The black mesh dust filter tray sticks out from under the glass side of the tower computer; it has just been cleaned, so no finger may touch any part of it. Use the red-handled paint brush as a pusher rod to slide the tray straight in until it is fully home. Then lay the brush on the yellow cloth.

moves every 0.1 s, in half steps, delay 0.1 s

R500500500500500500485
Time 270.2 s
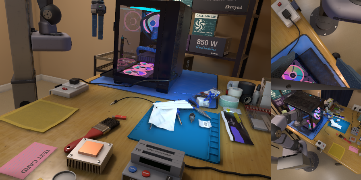C520 R449534543500600500460500592128e379433542

R486502487498500505500
R463504464494498513500
R444504438492496518500
R434500421489494521500
R435494408488494523500
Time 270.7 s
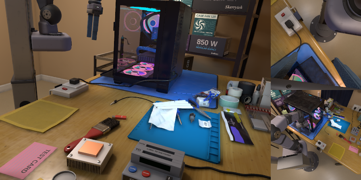C520 R441534534490599496458500591113e378433543

R441488400486494522500
R453482394484492521500
R463476390484492521500
R477472387485490520500
R489472386483488519500
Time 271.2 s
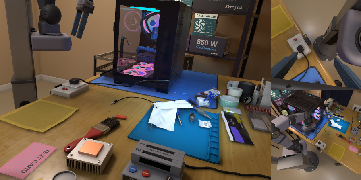C520 R428530507472595483453501588113e381433544

R500474384483488519500
R511478385485488520500
R522484385485486520500
R530490387486484518500
R538494388486484518500
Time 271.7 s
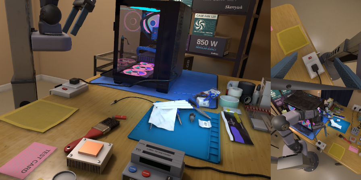C520 R429524477459586469442503582113e396434537

R544498390486484518500
R551502394486484516500
R555506395486484516500
R558510397487482514500
R562514398488482512500
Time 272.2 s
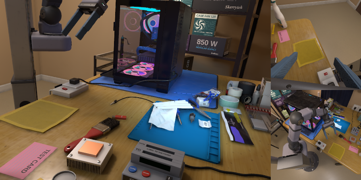C520 R441525449452575455432500573113e415441523

R563516401488482512500
R565518402487482510500
R569520403487482510500
R570524404487482510500
R571528407486480507500
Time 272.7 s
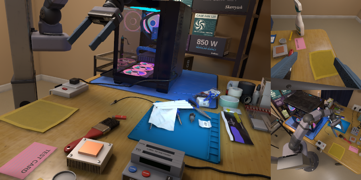C520 R457529423452565441422499563113e431457509

R571528409486478507500
R564524419487480505500
R555522430488482503500
R538516453490486502500
R520506480
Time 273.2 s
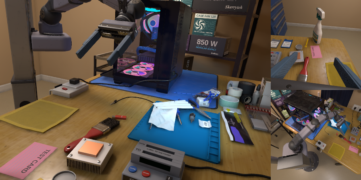C520 R472536402458555428413500550113e442480500

hold
hold
hold
R501502498
hold
R500508500e500508500
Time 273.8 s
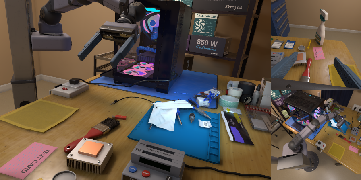C520 R473536401460554426412500548113e442482499

R500520500e500518500
R500532500e500532500
R500542500e500542500
R500554500e500548500
R502552501e500546500
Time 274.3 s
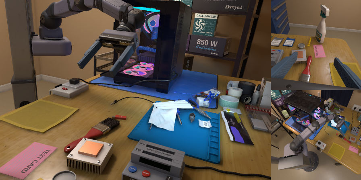C520 R473544401460554426412500548113e442489499

R500546500e500542500
R500540500e500540500
R500540500e500540500
R500538500e500540500
R500542500e500542500
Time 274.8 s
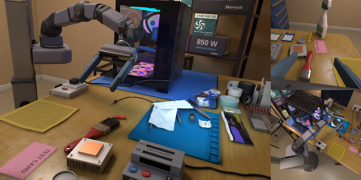C520 R473556401460554426412500548113e443500499

R500542500e500542500
R500542500e500540500
R500538500e500538500
R500536500e500538500
R500536500e500538500
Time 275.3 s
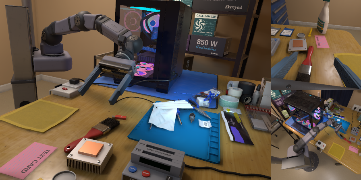C520 R473567401460554426412500548113e443511499

R500538500e500538500
R500534500e500536500
R500522500e499530502
hold
hold
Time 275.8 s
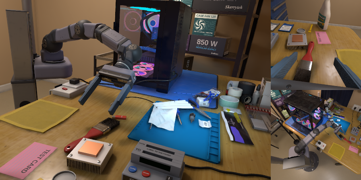C520 R473575401460554426412500548113e442521499

hold
hold
hold
R507522490500498500500
R513544480500496500500
R513558475500494500500
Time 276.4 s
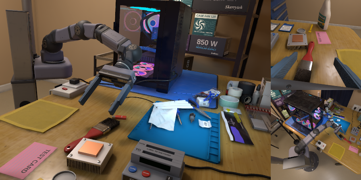C520 R474576400460554426412500548113e443523498

R510554478
R504544482
R500536485
R500520491
hold
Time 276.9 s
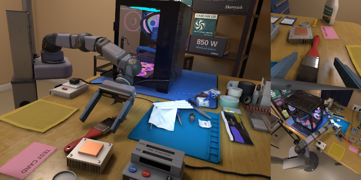C520 R476589395462554425411500545113e444536495

hold
hold
R500500500500500500460
R500500500500500500460
R500500500500500500460
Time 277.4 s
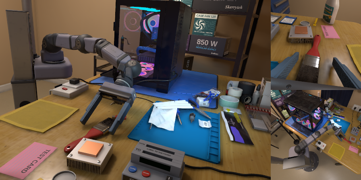C520 R476590395462554425411500545089e444537495

R500500500500500500460
R500500500500500500460
R500500500500500500490
R499486502500500500490
R499462506500500500490
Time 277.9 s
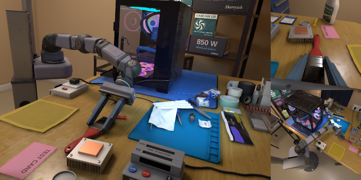C520 R476590395462554425411500545050e444537495

R497434512
R492416518502500501500
R481408524504498502500
R465410535505496502500
R450420548505494502500
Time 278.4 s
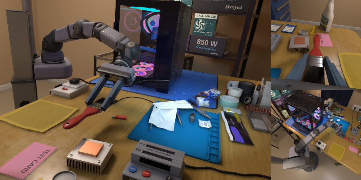C520 R473570399463555425410499544050e441520498

R439432559507494503500
R433446567507492503500
R429458572505490502500
R429468576505490502500
R432474580505490502500
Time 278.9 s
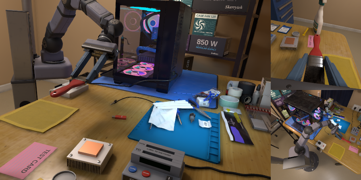C520 R457555416469558425407496535050e424489512

R436482586505490502500
R438488591504488502500
R444492593504488502500
R449496596504488502500
R459502598503488503500
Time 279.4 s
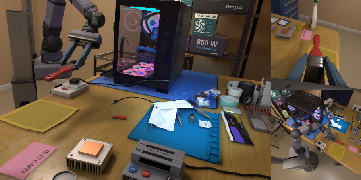C520 R441550440477560423403494524050e403474531

R468506602502488505500
R478508606502488505500
R488510608502488505500
R496512608501486507500
R505514607501486507500
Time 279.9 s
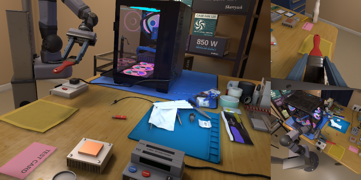C520 R434552467485560421401491512050e383472543

R512512608500484504500
R513510609500482504500
R515510609502482505500
R518510608502480505500
R517508610501476503500
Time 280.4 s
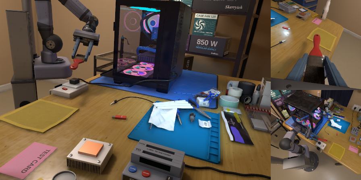C520 R438555496496559419401486495050e377472540

R513508610499474502500
R510508611500474500500
R510508611502472501500
R505508613503470499500
R500508614501470498500
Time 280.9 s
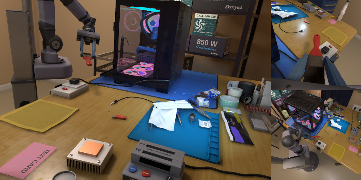C520 R441557525516559421405486470050e383472538

R496508614502468496500
R493510615502466496500
R487512614502466496500
R485514614502464496500
R482518615504464495500
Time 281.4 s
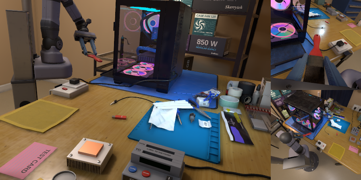C520 R439560555542558430418490443050e389472546

R479520613504464495500
R477524612502464495500
R478528610503462493500
R478536604503462493500
R483544598504464495500
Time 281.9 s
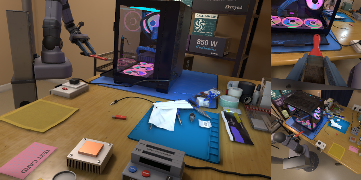C520 R434566583566556450442497419050e387474561

R491548581504468495500
R499548561503474497500
R504538537501484498500
R504520515
hold
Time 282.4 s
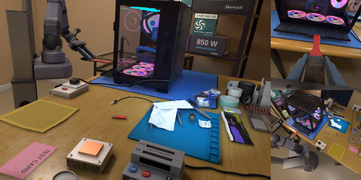C520 R433577600578554467461500408050e383479574

hold
hold
R509518500
R519534497500502500500
R527536492
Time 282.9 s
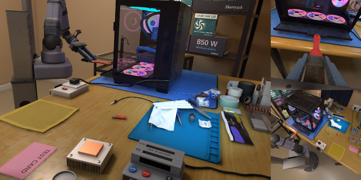C520 R434579599577554467461500408050e383480576

R533528490
R540514485502500501500
R545504483
R546500481
R548500480
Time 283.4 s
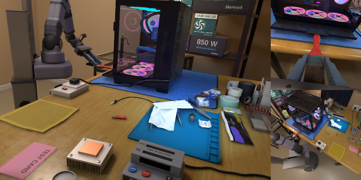C520 R444584596577555467460500408050e388481579

R548498480
R547498482
R546498481
R543500482
R537500486
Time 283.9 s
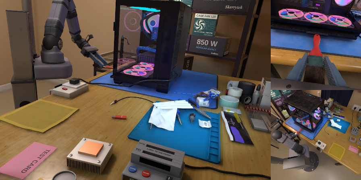C520 R457584591577555467460500408050e393480576

R529500489
R524500491
R519498491
R511498494
hold
